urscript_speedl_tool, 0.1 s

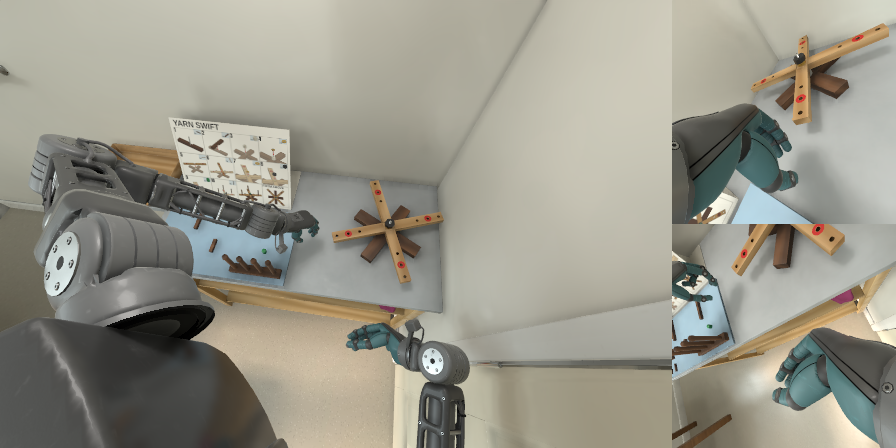R 41 706 49, -94 33 -11, 22 80 55, 10, tips 15 34 125, 21 59 125, 4 59 125, -12 60 122. L -99 785 373, 0 100 -1, -79 -1 -61, 28, tips 15 -25 125, 23 -68 125, 6 -68 125, -10 -40 67. Base. Head 61 62. Camera 878, 0 88 47, 100 0 0

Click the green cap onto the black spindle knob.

speedl(in_tool([0.000, 0.000, 0.000, 0.00, 0.00, 0.00]), a=5) # right
rq_move(228) # right
set_thumb([0.000, 0.000, 0.000]) # right
set_index([0.000, 0.000, 0.000]) # right
set_middle([0.000, 0.000, 0.000]) # right
set_ring([0.000, 0.000, 0.000]) # right
speedl(in_tool([-0.075, 0.145, 0.021, 0.00, 0.00, 0.00]), a=5) # left
rq_move(180) # left
set_thumb([0.000, 0.000, 0.000]) # left
set_index([0.000, 0.000, 0.000]) # left
set_middle([0.000, 0.000, 0.000]) # left
set_ring([0.000, 0.000, 0.000]) # left
set_base([0.000, 0.000, 0.00])
set_head([0.00, 0.00])
